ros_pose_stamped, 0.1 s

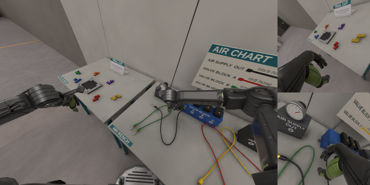R 493 -204 91, -3 3 -100, 59 -80 -4, 28, tips 15 25 124, 24 68 126, 6 68 125, -10 40 66, -22 39 60. L 399 373 205, 0 0 -100, -86 -51 0, 28, tips 15 -26 124, 23 -68 125, 6 -68 126, -10 -41 66, -21 -39 59. Base. Camera 105 7 629, 71 4 -70, 5 -100 0
right_pose: {position: {x: 0.4930, y: -0.2043, z: 0.0912}, orientation: {x: -0.950, y: -0.312, z: 0.010, w: 0.017}}
right_gripper: {position: 0.0280}
right_thumb: {thumb_x: 0.0154, thumb_y: 0.0249, thumb_z: 0.1243}
right_index: {index_x: 0.0241, index_y: 0.0678, index_z: 0.1255}
right_middle: {middle_x: 0.0063, middle_y: 0.0681, middle_z: 0.1253}
right_ring: {ring_x: -0.0097, ring_y: 0.0404, ring_z: 0.0657}
right_little: {little_x: -0.0217, little_y: 0.0388, little_z: 0.0600}
left_pose: {position: {x: 0.3988, y: 0.3726, z: 0.2046}, orientation: {x: 0.868, y: -0.497, z: -0.001, w: 0.000}}
left_gripper: {position: 0.0275}
left_thumb: {thumb_x: 0.0149, thumb_y: -0.0256, thumb_z: 0.1241}
left_index: {index_x: 0.0235, index_y: -0.0680, index_z: 0.1255}
left_middle: {middle_x: 0.0060, middle_y: -0.0683, middle_z: 0.1256}
left_ring: {ring_x: -0.0096, ring_y: -0.0406, ring_z: 0.0658}
left_little: {little_x: -0.0213, little_y: -0.0387, little_z: 0.0595}
base: {forward: 0.0000, left: 0.0000, turn_left: 0.000}

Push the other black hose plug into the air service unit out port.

right_pose: {position: {x: 0.4929, y: -0.2043, z: 0.0912}, orientation: {x: -0.950, y: -0.312, z: 0.010, w: 0.017}}
right_gripper: {position: 0.0283}
right_thumb: {thumb_x: 0.0154, thumb_y: 0.0250, thumb_z: 0.1243}
right_index: {index_x: 0.0241, index_y: 0.0678, index_z: 0.1256}
right_middle: {middle_x: 0.0063, middle_y: 0.0680, middle_z: 0.1253}
right_ring: {ring_x: -0.0097, ring_y: 0.0404, ring_z: 0.0654}
right_little: {little_x: -0.0216, little_y: 0.0388, little_z: 0.0601}
left_pose: {position: {x: 0.3988, y: 0.3725, z: 0.2046}, orientation: {x: 0.868, y: -0.497, z: -0.002, w: 0.000}}
left_gripper: {position: 0.0277}
left_thumb: {thumb_x: 0.0148, thumb_y: -0.0251, thumb_z: 0.1238}
left_index: {index_x: 0.0235, index_y: -0.0680, index_z: 0.1254}
left_middle: {middle_x: 0.0059, middle_y: -0.0688, middle_z: 0.1252}
left_ring: {ring_x: -0.0096, ring_y: -0.0403, ring_z: 0.0652}
left_little: {little_x: -0.0212, little_y: -0.0387, little_z: 0.0595}
base: {forward: 0.0027, left: 0.0164, turn_left: 0.081}
